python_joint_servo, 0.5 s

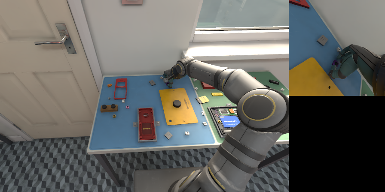R joints 54 36 65 98 -42 32 11, 570 1 802, 0 0 -100, 97 23 0, 15, tips 14 20 90, 14 59 92, 5 36 62. Torso joints 356. Base. Head -3 48. Camera 18 154 1327, 67 -4 -74, -5 -100 0
arm.servo_j([0.951, 0.637, 1.129, 1.715, -0.737, 0.558, 0.192])
arm.gripper.move(0.015)
arm.move_thumb(0.014, 0.020, 0.090)
arm.move_index(0.014, 0.059, 0.092)
arm.move_middle(0.005, 0.036, 0.062)
torso.move(0.356)
base.move(0.000, 0.000, 0.000)
head.move(-0.053, 0.839)

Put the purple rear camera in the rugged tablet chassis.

arm.servo_j([0.952, 0.637, 1.128, 1.716, -0.738, 0.557, 0.191])
arm.gripper.move(0.007)
arm.move_thumb(0.014, 0.025, 0.090)
arm.move_index(0.015, 0.052, 0.092)
arm.move_middle(0.005, 0.037, 0.061)
head.move(-0.056, 0.839)
